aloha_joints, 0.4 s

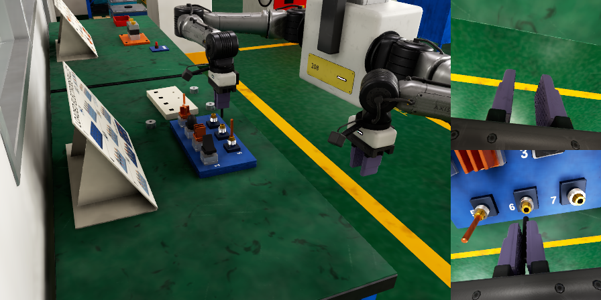R joints 93 31 -89 118 93 -91 95, 423 -77 138, 0 0 -100, -13 -99 0, 7. L joints 98 89 -91 136 95 -95 39, 322 390 151, 0 0 -100, -14 -99 0, 27. Torso joints 271. Base. Camera 951 906 630, -42 -76 -51, -88 48 0
[1.710, 1.546, -1.589, 2.370, 1.666, -1.653, 0.689, 0.28, 1.617, 0.544, -1.558, 2.068, 1.619, -1.580, 1.660, 0.07, 0.271, 0.000, 0.000, 0.000]

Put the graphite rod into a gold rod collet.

[1.711, 1.546, -1.589, 2.370, 1.666, -1.653, 0.689, 0.28, 1.600, 0.545, -1.569, 2.073, 1.597, -1.570, 1.664, 0.00, 0.271, 0.000, 0.000, 0.000]
